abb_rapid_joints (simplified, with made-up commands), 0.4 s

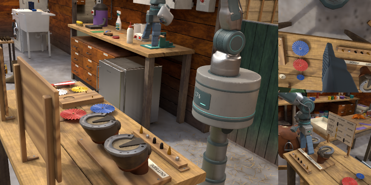R joints 2 6 114 0 60 -2, 459 -16 361, 0 0 -100, 0 100 0, 90. Torso joints 341. Base. Camera 1116 1258 622, -40 -85 -34, -91 40 5
MoveAbsJ [2.1,6.5,113.9,0.0,59.6,-2.1], v10, fine, tool0;
g_MoveTo 90.0;
Set_torso [340.7];
Set_base [0.0,0.0,0.0];

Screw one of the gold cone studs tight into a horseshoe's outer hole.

MoveAbsJ [2.2,6.1,114.3,0.0,59.6,-2.2], v300, fine, tool0;
Set_base [83.2,58.4,0.0];
